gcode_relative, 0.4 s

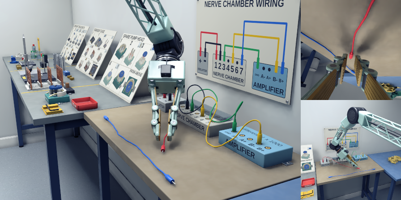R 787 159 45, -38 -65 -66, 86 -50 0, 22. Camera 365 -687 405, 40 88 -27, 91 -41 -1

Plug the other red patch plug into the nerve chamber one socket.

G91 G1 X-8.3 Y-14.1 Z-15.0
